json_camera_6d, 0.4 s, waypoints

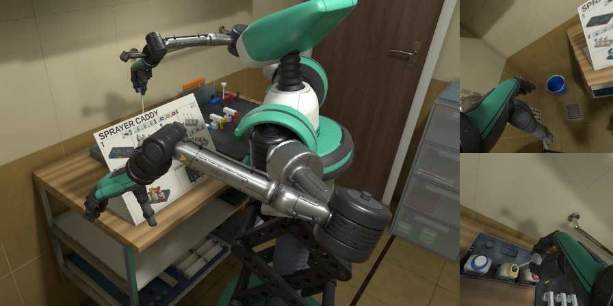R -320 -227 1375, -5 83 56, -61 -47 63, 13, tips 15 34 123, 23 61 124, 5 63 124, -10 43 56, -22 42 51. L -212 126 771, -3 86 52, 96 17 -22, 96, tips 15 12 123, 21 -106 124, 4 -106 125, -12 -107 122, -28 -104 102. Base. Camera 797, 4 -85 -52
{"right": {"position": [-0.320, -0.227, 1.375], "rotation": [-0.789, 0.309, -0.530, -0.612, -0.473, 0.634], "gripper": 0.013, "thumb": [0.015, 0.034, 0.123], "index": [0.023, 0.061, 0.124], "middle": [0.005, 0.063, 0.124], "ring": [-0.010, 0.043, 0.056], "little": [-0.022, 0.042, 0.051]}, "left": {"position": [-0.212, 0.126, 0.771], "rotation": [0.273, -0.488, 0.829, 0.961, 0.169, -0.217], "gripper": 0.096, "thumb": [0.015, 0.012, 0.123], "index": [0.021, -0.106, 0.124], "middle": [0.004, -0.106, 0.125], "ring": [-0.012, -0.107, 0.122], "little": [-0.028, -0.104, 0.102]}, "base": [0.000, 0.000, 0.000]}

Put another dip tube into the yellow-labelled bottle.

{"right": {"position": [-0.319, -0.190, 1.398], "rotation": [-0.789, 0.310, -0.530, -0.612, -0.474, 0.633], "gripper": 0.000, "thumb": [0.015, 0.043, 0.121], "index": [0.022, 0.056, 0.123], "middle": [0.005, 0.057, 0.122], "ring": [-0.011, 0.043, 0.056], "little": [-0.021, 0.041, 0.052]}, "left": {"position": [-0.211, 0.125, 0.771], "rotation": [0.273, -0.487, 0.829, 0.961, 0.169, -0.217], "gripper": 0.096, "thumb": [0.015, 0.012, 0.123], "index": [0.021, -0.106, 0.124], "middle": [0.004, -0.106, 0.125], "ring": [-0.012, -0.107, 0.122], "little": [-0.028, -0.104, 0.102]}, "base": [0.000, 0.000, 0.000]}
